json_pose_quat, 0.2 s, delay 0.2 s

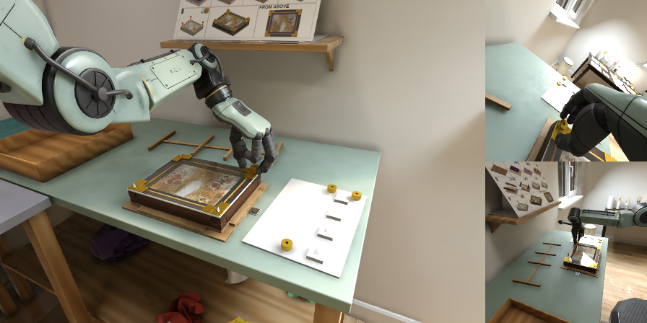R 641 216 74, -1 0 -100, 41 -91 0, 31, tips 19 31 148, 31 81 150, 8 81 150, -13 48 79. Base. Camera 242 -281 411, 53 71 -46, 79 -61 -3
{"arm": {"position": [0.641, 0.216, 0.074], "rotation": [0.001, -0.977, -0.211, 0.003], "gripper": 0.031, "thumb": [0.019, 0.031, 0.148], "index": [0.031, 0.081, 0.150], "middle": [0.008, 0.081, 0.150], "ring": [-0.013, 0.048, 0.079]}, "base": [0.000, 0.000, 0.000]}

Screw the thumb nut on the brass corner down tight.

{"arm": {"position": [0.639, 0.213, 0.075], "rotation": [-0.001, -0.883, -0.469, 0.002], "gripper": 0.030}}
